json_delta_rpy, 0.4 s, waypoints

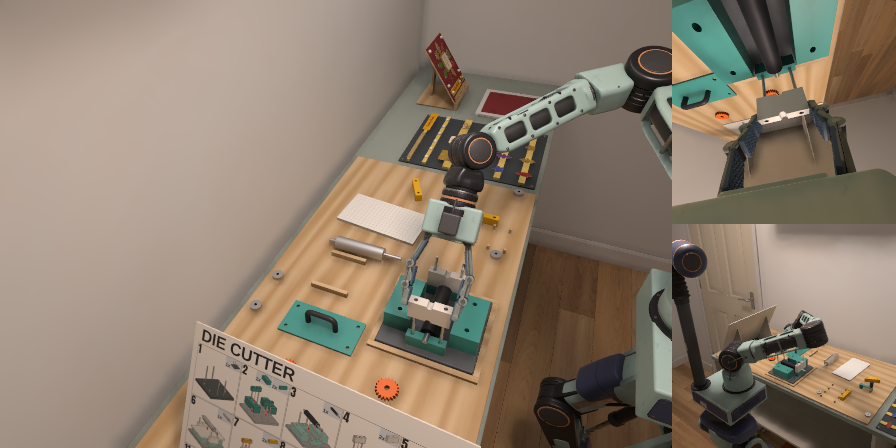R 447 114 979, -1 64 -77, -100 -1 -1, 79. Base. Camera 338 681 1657, 35 -67 -65, -90 -43 -4

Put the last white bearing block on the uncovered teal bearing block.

{"arm": {"position": {"x": 0.8, "y": -0.4, "z": -44.5}, "rotation": {"roll": -0.3, "pitch": -0.1, "yaw": 0.1}, "grip": 0.50}, "base": {"forward": 0.0, "left": -0.1, "turn_left": 0.0}}
